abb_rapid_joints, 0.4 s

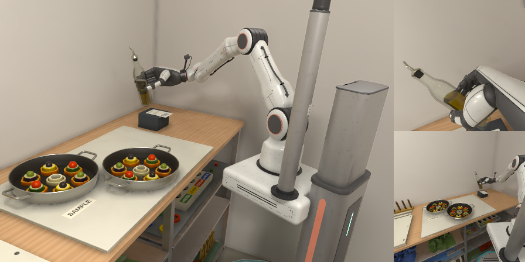R joints 14 38 86 74 70 -71, 799 99 215, 5 92 -40, 99 0 12, 54, tips 20 29 176, 30 104 178, 5 105 178, -18 104 173, -39 101 155. Torso joints 530. Base. Camera -501 1053 599, 65 -68 -35, -70 -71 8
MoveAbsJ [13.7,38.2,86.0,74.2,70.0,-71.4], vmax, fine, tool0;
g_MoveTo 53.8;
Set_thumb [20.0,29.2,176.4];
Set_index [29.5,104.1,178.2];
Set_middle [5.3,104.6,178.1];
Set_ring [-17.8,104.1,173.2];
Set_little [-39.0,101.3,155.3];
Set_torso [530.3];
Set_base [0.0,0.0,0.0];

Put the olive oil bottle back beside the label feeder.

MoveAbsJ [14.5,52.6,75.3,89.6,71.3,-69.8], vmax, fine, tool0;
g_MoveTo 39.3;
Set_thumb [22.6,70.1,164.4];
Set_index [29.5,80.9,172.2];
Set_middle [5.6,92.1,174.0];
Set_ring [-17.3,98.3,172.0];
Set_little [-38.9,101.1,155.3];
Set_base [-0.2,0.0,0.0];
